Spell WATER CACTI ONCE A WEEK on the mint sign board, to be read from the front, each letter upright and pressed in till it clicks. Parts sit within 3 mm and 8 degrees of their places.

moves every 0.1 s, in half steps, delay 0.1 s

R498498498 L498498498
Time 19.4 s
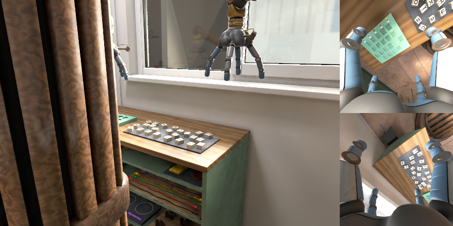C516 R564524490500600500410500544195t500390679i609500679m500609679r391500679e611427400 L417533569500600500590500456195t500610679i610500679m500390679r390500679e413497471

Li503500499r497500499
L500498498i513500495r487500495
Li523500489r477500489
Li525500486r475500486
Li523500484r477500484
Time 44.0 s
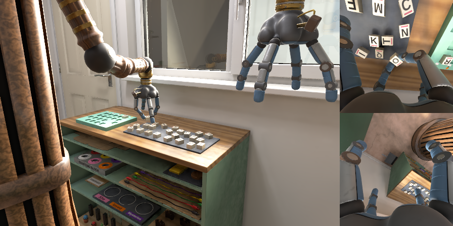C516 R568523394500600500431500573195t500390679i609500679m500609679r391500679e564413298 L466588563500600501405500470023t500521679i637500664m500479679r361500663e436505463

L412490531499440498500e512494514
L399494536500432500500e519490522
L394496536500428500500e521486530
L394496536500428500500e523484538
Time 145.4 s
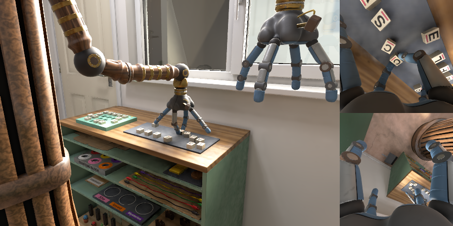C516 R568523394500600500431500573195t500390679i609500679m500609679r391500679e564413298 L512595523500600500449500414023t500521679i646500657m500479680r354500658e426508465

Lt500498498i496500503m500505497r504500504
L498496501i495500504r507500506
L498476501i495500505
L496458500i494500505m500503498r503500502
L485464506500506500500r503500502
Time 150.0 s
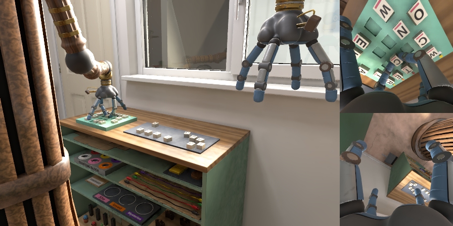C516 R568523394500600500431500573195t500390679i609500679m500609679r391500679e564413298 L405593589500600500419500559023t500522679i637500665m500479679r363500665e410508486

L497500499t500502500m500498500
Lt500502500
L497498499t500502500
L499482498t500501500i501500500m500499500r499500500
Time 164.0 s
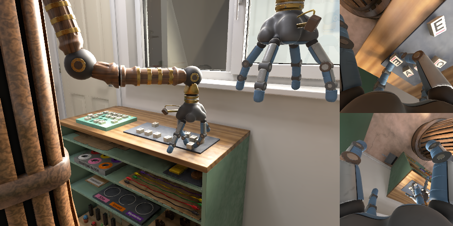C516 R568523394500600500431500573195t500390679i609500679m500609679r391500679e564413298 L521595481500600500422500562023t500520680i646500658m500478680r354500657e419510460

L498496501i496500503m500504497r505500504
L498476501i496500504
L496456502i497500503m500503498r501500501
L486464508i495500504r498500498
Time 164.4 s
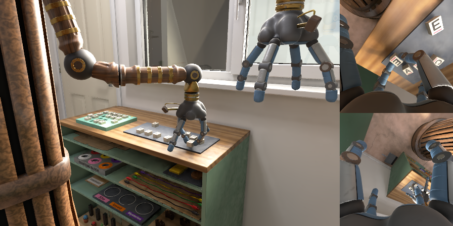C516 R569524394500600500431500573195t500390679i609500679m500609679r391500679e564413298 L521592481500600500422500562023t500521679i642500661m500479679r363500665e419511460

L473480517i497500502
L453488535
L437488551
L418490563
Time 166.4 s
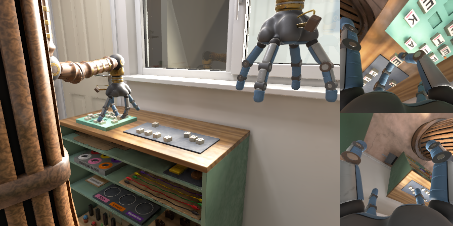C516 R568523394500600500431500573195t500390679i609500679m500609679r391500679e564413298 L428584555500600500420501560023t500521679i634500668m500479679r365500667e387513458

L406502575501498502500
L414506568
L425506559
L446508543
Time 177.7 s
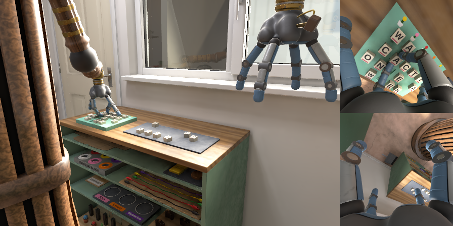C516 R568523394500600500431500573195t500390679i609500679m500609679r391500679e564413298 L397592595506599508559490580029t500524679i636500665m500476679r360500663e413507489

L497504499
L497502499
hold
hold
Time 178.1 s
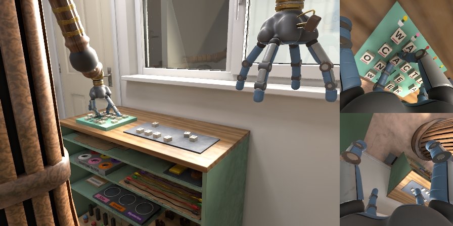C516 R568523394500600500431500573195t500390679i609500679m500609679r391500679e564413298 L397593595506599508559490580029t500523679i636500665m500475679r360500663e413507489

Li500500501m500503499
Lt500499500i500500501m500501500
Lt500501500i499500500m500499500
Lt500502500i499500500m500498500
Lt500502500m500498500
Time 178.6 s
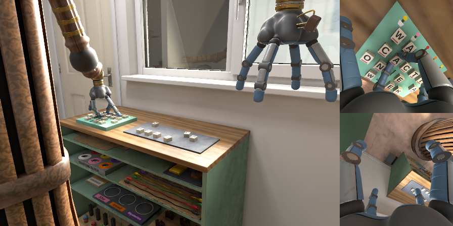C516 R568523394500600500431500573195t500390679i609500679m500609679r391500679e564413298 L397593595506599508559490580030t500524679i636500666m500475679r360500663e413507489

Lt500503500m500497500
Lt500503500m500496500
Lm500496500
Lt500503500m500496500
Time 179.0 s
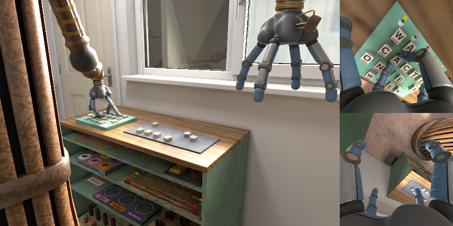C516 R568523394500600500431500573195t500390679i609500679m500609679r391500679e564413298 L397593595506599508559490580034t500526679i635500666m500473679r360500663e413507489

Lm500499500
L498498501498498501500t500503500
L501484502489498506500t500503501
L504468500483502511500t500502501i511500492m500502500r494500495
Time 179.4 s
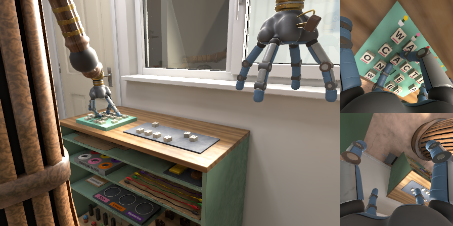C516 R568523394500600500431500573195t500390679i609500679m500609679r391500679e564413298 L397592595506600508558490581038t500528678i635500666m500470679r360500663e413507489

L519464489489514509500t500498500i509500494m500503499r495500496
L539472472496528505500i503500498r498500498
L563474454498544501500t500499499i502500498r497500498
L583476440500558500500t500499499i499500500m500502499r501500500
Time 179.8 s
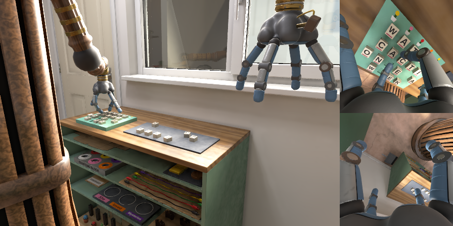C516 R568523394500600500431500573195t500390679i609500679m500609679r391500679e564413298 L402586592500600500567500574036t500528678i644500660m500472678r356500660e415506489

L597482432499566498500t500501501i504500496m500499501r498500498
L603488430499570498500r498500498
L605494430497570499500r495500496
L605498430496570497500
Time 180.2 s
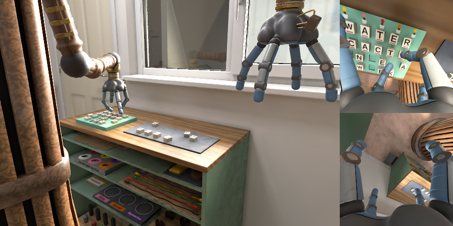C516 R568523394500600500431500573195t500390679i609500679m500609679r391500679e564413298 L422581578499600501594500534037t500528679i645500658m500472678r358500661e408511474

L605500430498570496500
L603500430499570498500
L604500427497570499500
L604500429497570499500
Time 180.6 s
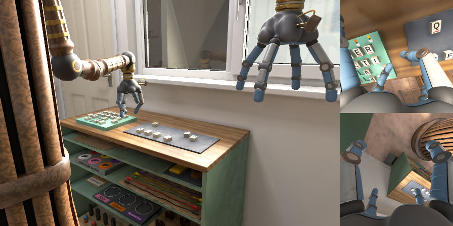C516 R569523394500600500431500573195t500390679i609500679m500609679r391500679e564413298 L446581563499600501598501480037t500529679i646500657m500472679r354500658e403513467

L603500430496570497500
L603500430496570497500
L604500431499570498500
L604498431499568498500
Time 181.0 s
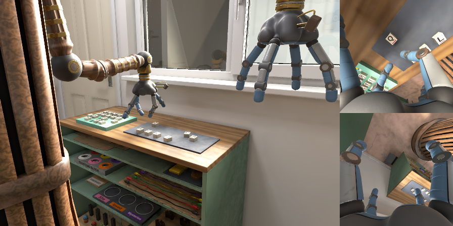C516 R569523394500600500431500573195t500390679i609500679m500609679r391500679e564413298 L470581547499600500573501432037t500529679i646500657m500472679r354500657e405513465

L603496430499568498500
L603498430499570498500
L601504430499570498500
L602508432499566498500
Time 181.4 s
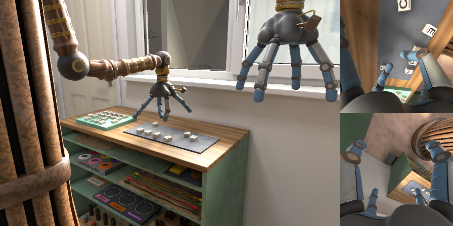C516 R568523394500600500431500573195t500390679i609500679m500609679r391500679e564413298 L493581531500600501527501404037t500529679i646500657m500472679r354500657e412512465

L591514438499560498500
L577518448499552498500
L555520463499538498500e544488496
L535520476499524498500
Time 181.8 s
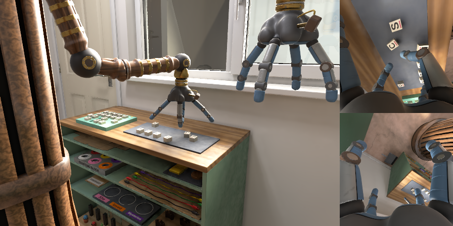C516 R569524394500600500431500573195t500390679i609500679m500609679r391500679e564413298 L514584517499600500480500402037t500529679i646500657m500472679r354500657e424509465

L514516488499512498500
L499512498
L496506500
hold
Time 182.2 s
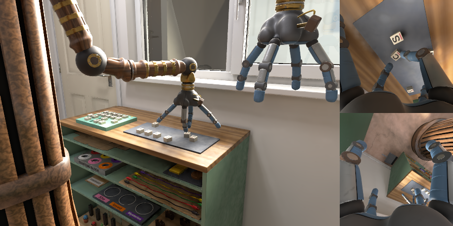C516 R568523394500600500431500573195t500390679i609500679m500609679r391500679e564413298 L519588514500600500468500405037t500529679i646500657m500472679r354500657e428508465

hold
hold
L497520499
L497538499
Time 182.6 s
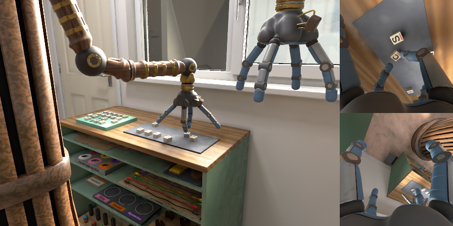C516 R568523394500600500431500573195t500390679i609500679m500609679r391500679e564413298 L520589514500600500469500405037t500529679i646500657m500472679r354500657e427508465

L496530500
L498514501t500496500m500502500
L498504501t500494500m500505500
hold
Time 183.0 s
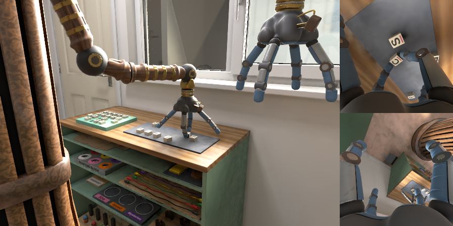C516 R568523394500600500431500573195t500390679i609500679m500609679r391500679e564413298 L519595514500600500469500405035t500527679i646500657m500472679r354500657e428508465

Lt500494500m500505500
Lt500498499i500500501m500502499r501500501
L497500499t500497498i498500502m500504498r503500503
L497496499i495500504r504500504
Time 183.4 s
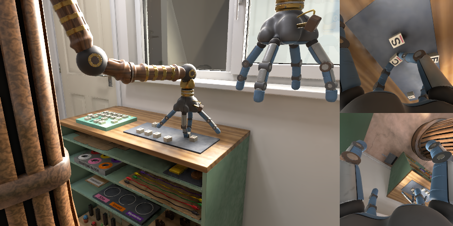C516 R568523394500600500431500573195t500390679i609500679m500609679r391500679e564413298 L519595514500600500469500405029t500523680i646500657m500475680r354500658e428508465

L497476499i493500506r504500504
L496458502i494500505m500503498
L485464506
L469480515500502500500t500498499i496500503r501500501
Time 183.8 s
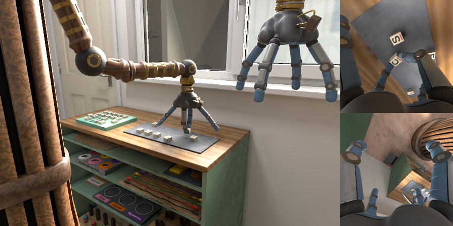C516 R569523394500600500431500573195t500390679i609500679m500609679r391500679e564413298 L519589514500600500469500405029t500523679i639500663m500475679r359500662e427508465

L447486527500504500500
L426486539500506500500
L405490550500506500500
L391492558500506500500
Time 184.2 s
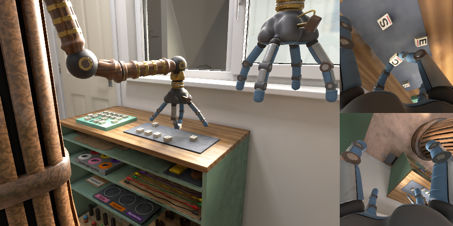C516 R568523394500600500431500573195t500390679i609500679m500609679r391500679e564413298 L506586521501600500465500406029t500523679i637500665m500475679r360500663e419510464

L384494559498508501500
L387496560498508501500
L387498560501508502500
L387498560501508502500
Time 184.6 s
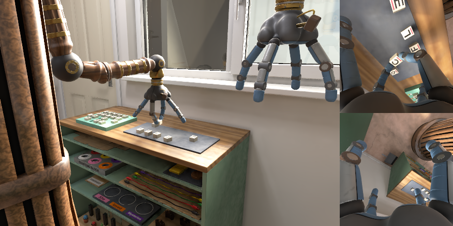C516 R568523394500600500431500573195t500390679i609500679m500609679r391500679e564413298 L481585535501600500460500408029t500523679i636500665m500475679r360500663e406513464

L387498560501508502500
L384498559501508502500
L385496561501508502500
L385496561501506502500
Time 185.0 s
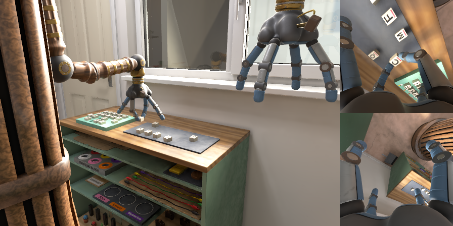C516 R568523394500600500431500573195t500390679i609500679m500609679r391500679e564413298 L456585548500600500454500411029t500523679i636500665m500475679r360500663e397513462

L387496560500506500500
L387498560500508500500
L387498560503508501500
L387498560503508501500
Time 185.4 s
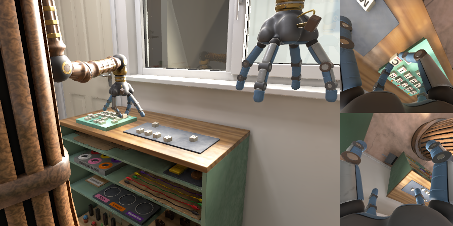C516 R568523394500600500431500573195t500390679i609500679m500609679r391500679e564413298 L431584562501600499448500414029t500523679i636500665m500475679r360500663e396513463

L387498560501508502500
L389500559501506502500
L400504555501506502500
L412508548502506504500
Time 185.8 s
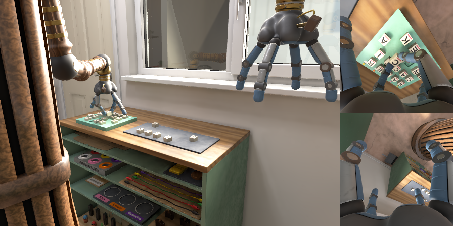C516 R568523394500600500431500573195t500390679i609500679m500609679r391500679e564413298 L406584575501600499443500418029t500523679i636500665m500475679r360500663e400512470

L435508536502504504500e525492537
L460508522e518494524
L482510510e509496511
L495512503e504498503
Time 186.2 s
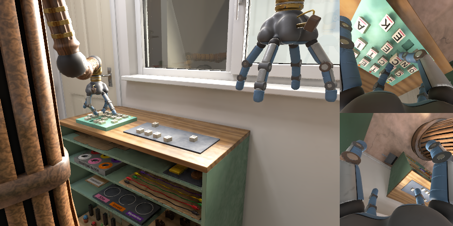C516 R568523394500600500431500573195t500390679i609500679m500609679r391500679e564413298 L393586582501600499441500419029t500523679i636500665m500475679r360500663e404511478

Le502500499
hold
hold
hold
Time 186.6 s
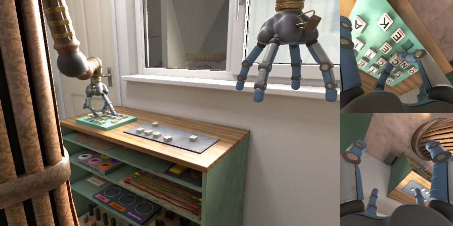C516 R568523394500600500431500573195t500390679i609500679m500609679r391500679e564413298 L393587582500600500441500419029t500523679i636500665m500475679r360500663e405511479

L497514499
L497526499
L497522499
L497514499
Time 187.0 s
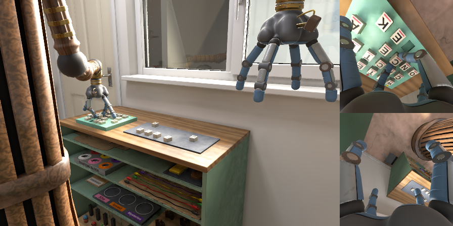C516 R568523394500600500431500573195t500390679i609500679m500609679r391500679e564413298 L393591582500600500441500419029t500523679i636500665m500475679r360500663e405510479

L497510499
L497506499
hold
hold
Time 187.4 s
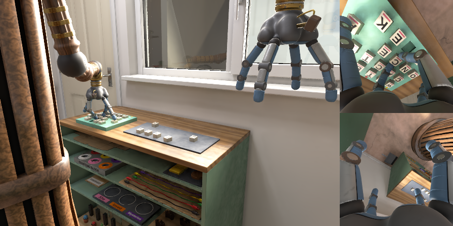C516 R568523394500600500431500573195t500390679i609500679m500609679r391500679e564413298 L393593582500600500441500419029t500523679i636500665m500475679r360500663e405510479

hold
L498502501t500499499m500502499
Lt500501500m500501500
L499502498m500499500
Lt500502500m500498500
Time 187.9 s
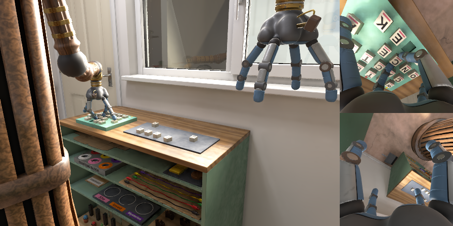C516 R568523394500600500431500573195t500390679i609500679m500609679r391500679e564413298 L393593582500600500441500419030t500524679i636500665m500474679r360500663e405510479

Lm500497500
L497498499t500502500m500498500
L497482499
L501466497t500503500i503500498m500499500r498500498
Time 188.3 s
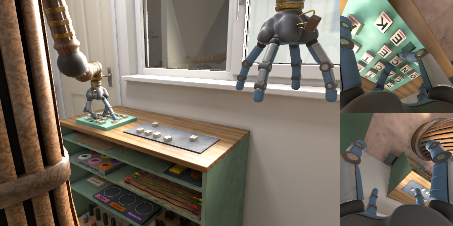C516 R568523394500600500431500573195t500390679i609500679m500609679r391500679e564413298 L393593582500600500441500419034t500526679i636500665m500472679r360500663e405510479

L517464486i506500495r496500497
L535472469500502500500i507500494r496500496
L560476451500506500500i506500495r495500496
L579478436499506498500i505500496
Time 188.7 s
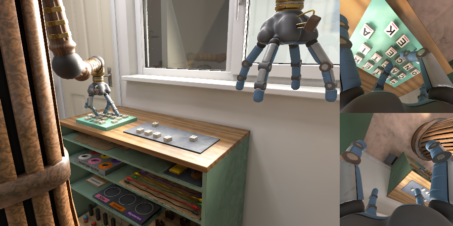C516 R568523394500600500431500573195t500390679i609500679m500609679r391500679e564413298 L399585577499600500440500420037t500528679i642500661m500471679r357500660e402512474

L590482427499506498500r498500498
L595490424499508498500r499500499
L597496423498508496500
L597500423498506496500
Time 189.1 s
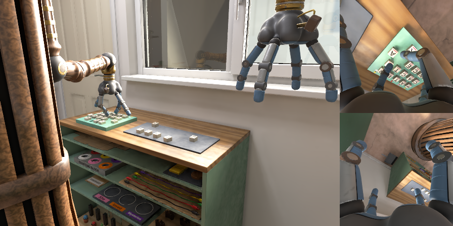C516 R568523394500600500431500573195t500390679i609500679m500609679r391500679e564413298 L420582561499600501436500423037t500528679i646500657m500471679r355500658e391513461

L597500423499506498500
L597498423497508499500
L596498422496508497500
L596500422498506496500
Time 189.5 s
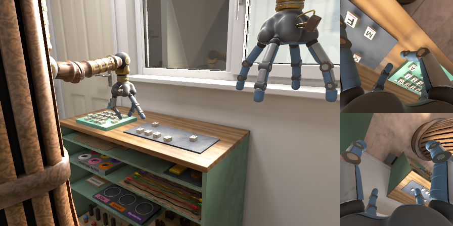C516 R568523394500600500431500573195t500390679i609500679m500609679r391500679e564413298 L442582544499600501432500426037t500528679i646500657m500471679r354500658e385513456

L596500422499506498500
L595498424499508498500
L595498424499508498500
L597498423497508499500
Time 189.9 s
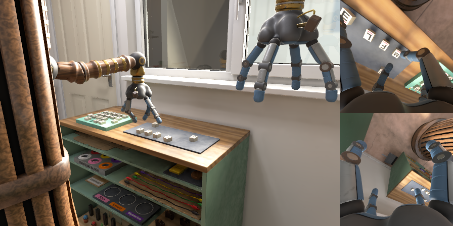C516 R568523394500600500431500573195t500390679i609500679m500609679r391500679e564413298 L464581526500600501429500430037t500528679i646500657m500471679r354500658e386513455

L597500423497506499500
L594504425499506498500
L584512433499506498500
L571518442499506498500
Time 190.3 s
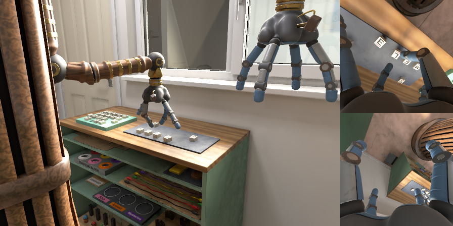C516 R569524394500600500431500573195t500390679i609500679m500609679r391500679e564413298 L485582509499600501425500433037t500528679i646500657m500471679r354500658e394513457

L550520459
L530520472498502496500
L514516488498502496500
L501514497
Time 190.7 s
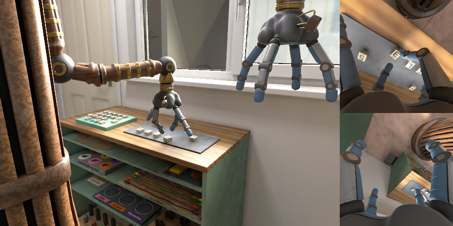C516 R569523394500600500431500573195t500390679i609500679m500609679r391500679e564413298 L496587501500600500424500435037t500528679i646500657m500471679r354500658e400513458

hold
hold
hold
hold
hold
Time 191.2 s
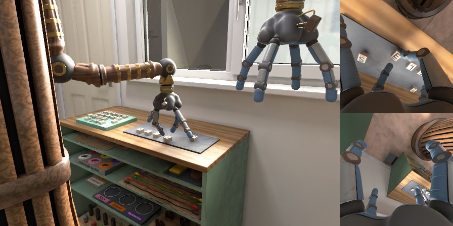C516 R568523394500600500431500573195t500390679i609500679m500609679r391500679e564413298 L496588501500600500423500436037t500528679i646500657m500471679r354500658e400513458

hold
L497520499
L497538499
L498530501
L498514501t500497500m500502500
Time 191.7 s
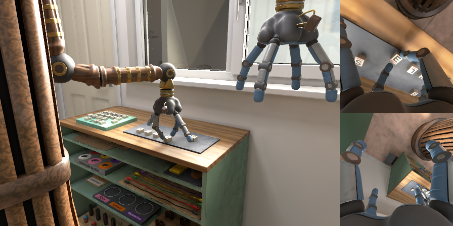C516 R568523394500600500431500573195t500390679i609500679m500609679r391500679e564413298 L496594501500600500423500436037t500528679i646500657m500471679r354500658e401513459

Lt500495500m500505500
L497500499
Lt500495500m500505500
Lt500499500m500501500
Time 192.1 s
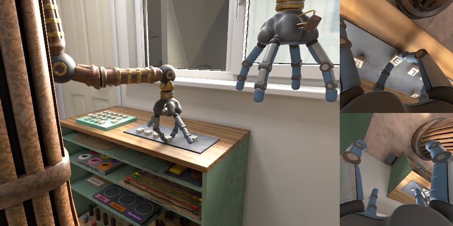C516 R568523394500600500431500573195t500390679i609500679m500609679r391500679e564413298 L496595501500600500424500436030t500524679i646500657m500475679r354500658e401513459

Lt500498499i497500503m500504498r503500503
L497496499i494500505r506500505
L497478499t500496499m500505498
L496458502500498500500i497500503r503500503
L488464507500492500500i496500503r504500503
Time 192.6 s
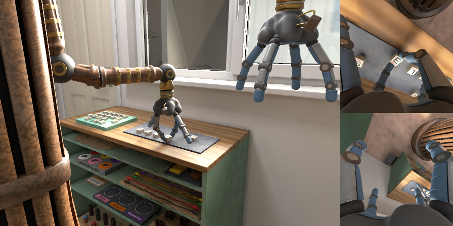C516 R569524394500600500431500573195t500390679i609500679m500609679r391500679e564413298 L496593501500600500423500436029t500524679i641500662m500475679r359500662e401513459

L475480514500482500500
L457488526500466500500
L441488537500450500500t500497498i498500502r502500501
L423490547500436500500
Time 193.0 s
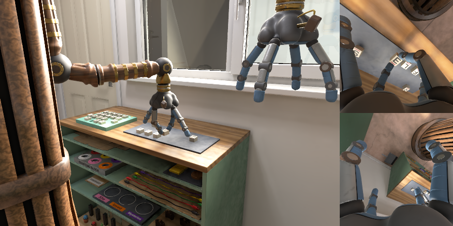C516 R568523394500600500431500573195t500390679i609500679m500609679r391500679e564413298 L491587504500600500434500425028t500523680i637500665m500475679r363500665e397513458

L412490556500426500500e458500494
L408494557500422500500i503500498
L410496557500422500500
L410496557500422500500
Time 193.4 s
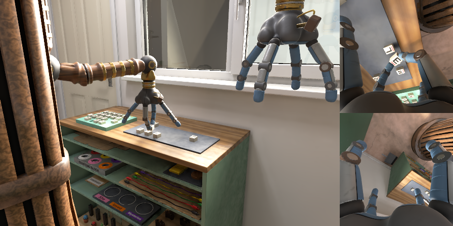C516 R568523394500600500431500573195t500390679i609500679m500609679r391500679e564413298 L473585516501600500484500401028t500523679i637500665m500475679r364500665e387513455

L408498557501422502500
L408498557501422502500
L407498556500422500500
L410496557500422500500
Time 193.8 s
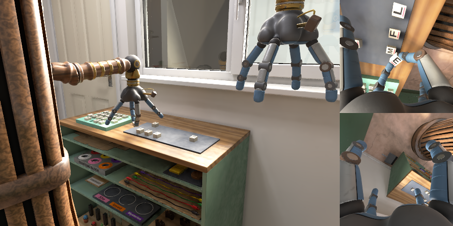C516 R568523394500600500431500573195t500390679i609500679m500609679r391500679e564413298 L453585529500600500544500410028t500523679i638500665m500475679r364500665e382513452

L408496557500422500500
L408498557501422502500
L408498557501422502500
L410496557499424498500
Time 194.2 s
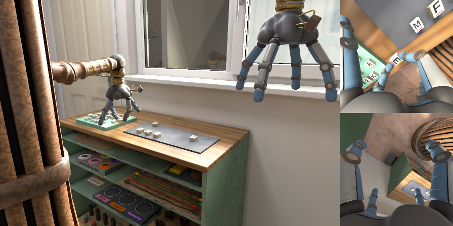C516 R568523394500600500431500573195t500390679i609500679m500609679r391500679e564413298 L433584541501600500588499452028t500523679i638500665m500475679r364500665e382513450

L410498557500424496500
L408498557502422495500
L407498556502422495500
L407500556503422494500
